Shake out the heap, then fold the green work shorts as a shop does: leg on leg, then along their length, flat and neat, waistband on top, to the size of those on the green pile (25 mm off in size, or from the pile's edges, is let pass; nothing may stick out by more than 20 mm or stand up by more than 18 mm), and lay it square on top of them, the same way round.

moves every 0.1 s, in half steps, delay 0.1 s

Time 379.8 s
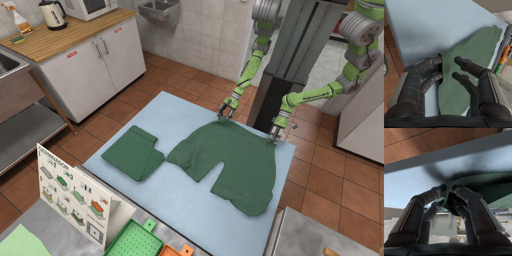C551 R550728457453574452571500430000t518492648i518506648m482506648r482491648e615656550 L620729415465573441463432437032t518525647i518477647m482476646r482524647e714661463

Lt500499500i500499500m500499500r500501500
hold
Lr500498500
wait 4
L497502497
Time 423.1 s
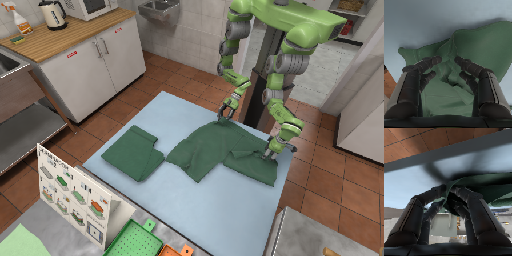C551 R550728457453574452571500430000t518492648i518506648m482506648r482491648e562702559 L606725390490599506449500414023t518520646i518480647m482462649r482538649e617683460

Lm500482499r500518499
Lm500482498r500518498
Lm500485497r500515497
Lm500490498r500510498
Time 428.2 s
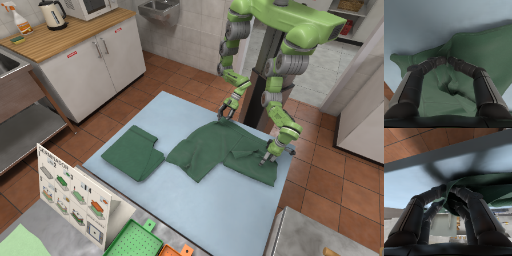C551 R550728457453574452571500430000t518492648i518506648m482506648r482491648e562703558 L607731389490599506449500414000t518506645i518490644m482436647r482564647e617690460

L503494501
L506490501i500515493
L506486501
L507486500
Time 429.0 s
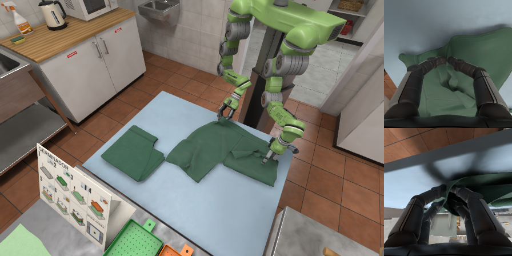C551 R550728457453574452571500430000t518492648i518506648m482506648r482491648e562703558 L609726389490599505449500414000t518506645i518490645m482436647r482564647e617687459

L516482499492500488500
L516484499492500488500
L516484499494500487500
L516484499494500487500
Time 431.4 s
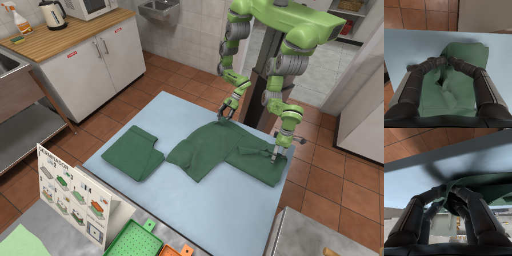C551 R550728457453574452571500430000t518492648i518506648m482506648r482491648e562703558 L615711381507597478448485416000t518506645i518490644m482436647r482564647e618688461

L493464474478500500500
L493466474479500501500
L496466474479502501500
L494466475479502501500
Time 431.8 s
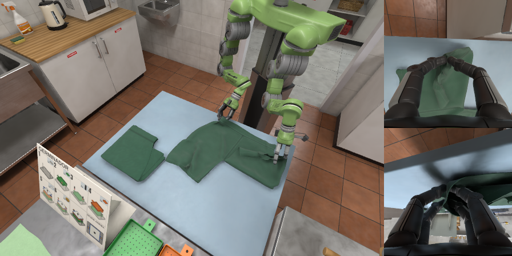C551 R550728457453574452571500430000t518492648i518506648m482506648r482491648e562703558 L613703374507592461448470420000t518506644i518490644m482436647r482564647e618691459

L490466478484502501500
L489466479488500503500
L487466480490500506500
L485466481488502508500
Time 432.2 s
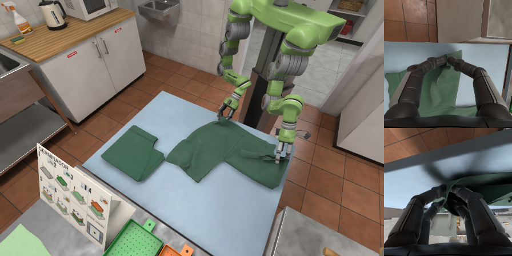C551 R550728457453574452571500430000t518492648i518506648m482506648r482491648e562703558 L610695369504588453449461423000t518506644i518490644m482436647r482564647e617692455

L485466481490502506500
L488466481490502506500
L488464481490502506500
L488466481490502506500
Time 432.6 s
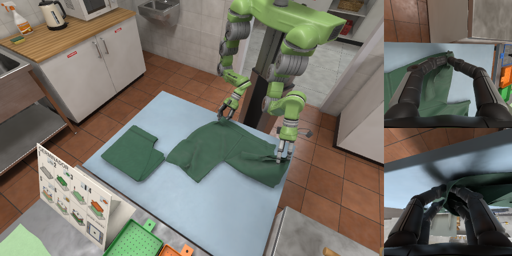C551 R550728457453574452571500430000t518492648i518506648m482506648r482491648e562703558 L608689365500585447449454427000t518506644i518490644m482436647r482564647e616691451

L485466481490502506500
L485466481488502508500
L485466481488502508500
L488466481489502505500
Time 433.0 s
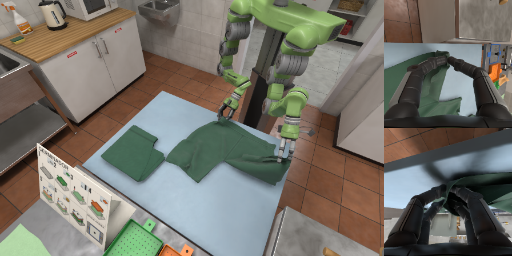C551 R550728457453574452571500430000t518492648i518506648m482506648r482491648e562703558 L605682361495581441451446431000t518506644i518490644m482436647r482564647e616691445

L488464481489502505500
L487466480490502506500
L485466481490502506500
L486466483488502508500
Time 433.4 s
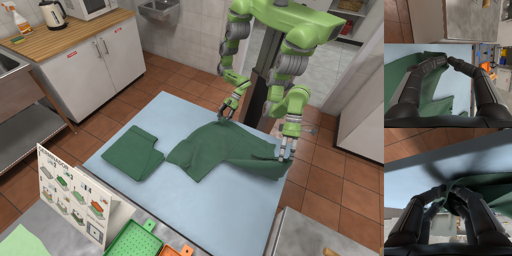C551 R550728457453574452571500430000t518492648i518506648m482506648r482491648e562703558 L601675356491576435452440436000t518506644i518490644m482436647r482564647e615690440

L488466481488502508500
L489468483490502506500
L494478490
hold
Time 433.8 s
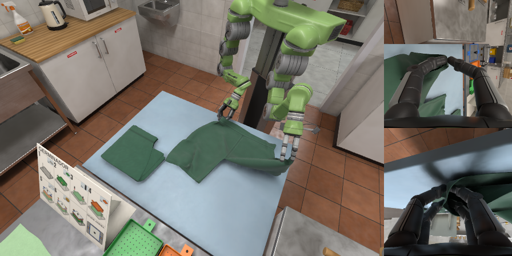C551 R550728457453574452571500430000t518492648i518506648m482506648r482491648e562703558 L599669352487571431454434441000t518506644i518490644m482436647r482564647e614690435

L499498503
hold
hold
hold
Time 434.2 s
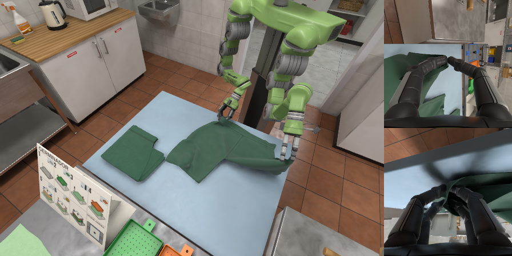C551 R550728457453574452571500430000t518492648i518506648m482506648r482491648e562703558 L599669352487571431454434441000t518506644i518490644m482436647r482564647e614690435

hold
hold
hold
hold
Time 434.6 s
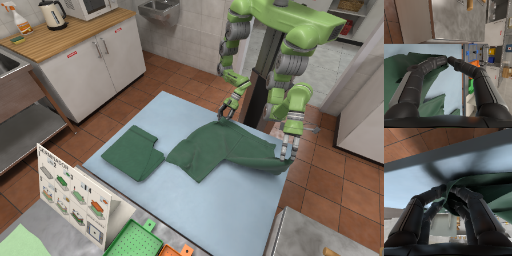C551 R550728457453574452571500430000t518492648i518506648m482506648r482491648e562703558 L599669352487571431454434441000t518506644i518490644m482436647r482564647e614690435

hold
hold
hold
hold
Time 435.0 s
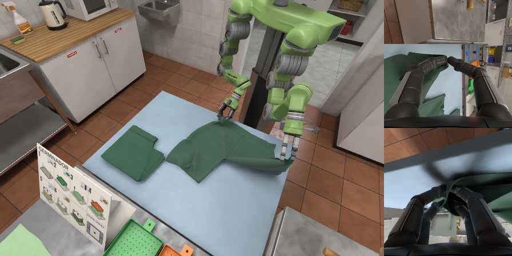C551 R550728457453574452571500430000t518492648i518506648m482506648r482491648e562703558 L599669352487571431454434441000t518506644i518490644m482436647r482564647e614690435

hold
hold
hold
hold
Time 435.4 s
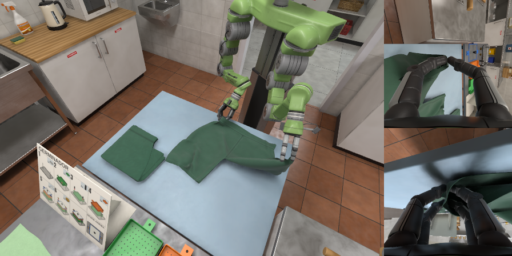C551 R550728457453574452571500430000t518492648i518506648m482506648r482491648e562703558 L599669352487571431454434441000t518506644i518490644m482436647r482564647e614690435

hold
hold
hold
hold
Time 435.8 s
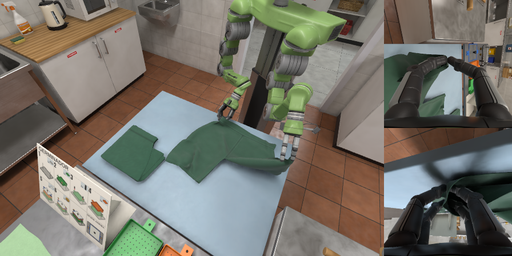C551 R550728457453574452571500430000t518492648i518506648m482506648r482491648e562703558 L599669352487571431454434441000t518506644i518490644m482436647r482564647e614690435

hold
hold
hold
L483490496499500503500
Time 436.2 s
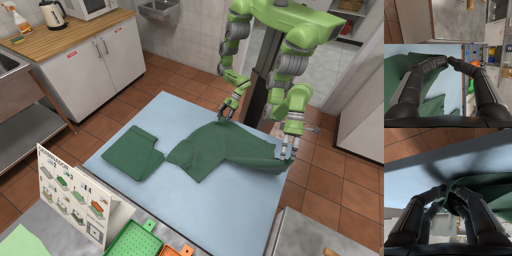C551 R550728457453574452571500430000t518492648i518506648m482506648r482491648e562703558 L599669352487571431454434441000t518506644i518490644m482436647r482564647e614690435

L467482490500502504500
L461480487502504506500
L461480487502502506500
L460480490502502506500
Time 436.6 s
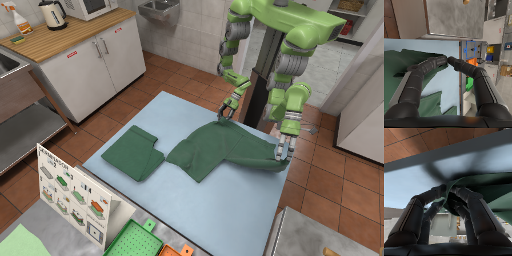C551 R550728457453574452571500430000t518492648i518506648m482506648r482491648e562703558 L591665349483571432456433441000t518506644i518490644m482436647r482564647e611687430

L460478490500504507500
L462478489500504507500
L462480489502502506500
L460480490502502506500
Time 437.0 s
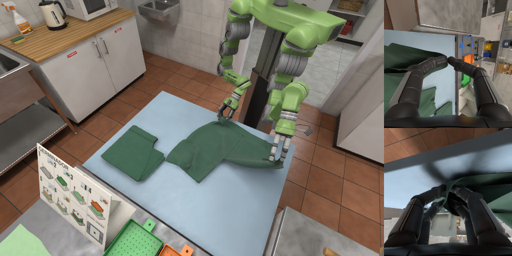C551 R550728457453574452571500430000t518492648i518506648m482506648r482491648e562703558 L581661346478571433458431441000t518506644i518490644m482436647r482564647e608683424

L460480490500504507500
L460484490500504507500
L460492490500502504500
L460494490
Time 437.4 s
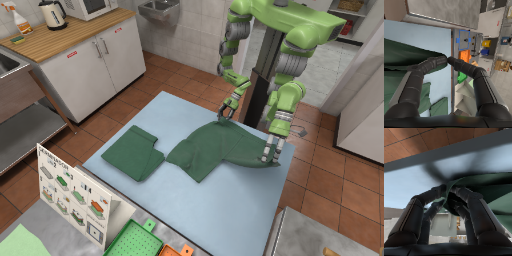C551 R550728457453574452571500430000t518492648i518506648m482506648r482491648e562703558 L573658343474571434460430441000t518506644i518490644m482436647r482564647e604681420

L459496491500502504500
L459496491
L459494491500502504500
L459494491
